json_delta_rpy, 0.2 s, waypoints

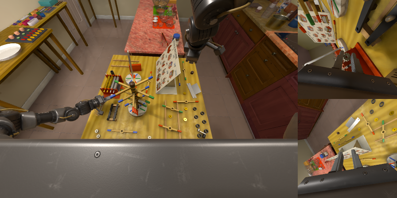R 547 -222 420, 42 -29 -86, -81 32 -49, 26. L 524 296 77, 66 -62 -43, 10 63 -77, 23. Base. Head 0 60. Camera 117 1 753, 50 0 -87, 0 -100 0

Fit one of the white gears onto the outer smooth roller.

{"right": {"position": {"x": 0.2, "y": 0.3, "z": -0.1}, "rotation": {"roll": 0.4, "pitch": -0.2, "yaw": 0.0}}, "left": {"position": {"x": 16.4, "y": -0.6, "z": -5.6}, "rotation": {"roll": -4.5, "pitch": 2.6, "yaw": 1.9}, "grip": 0.00}, "base": {"forward": 0.2, "left": 0.0, "turn_left": 0.0}, "head": {"pan": 0.9, "tilt": -0.3}}
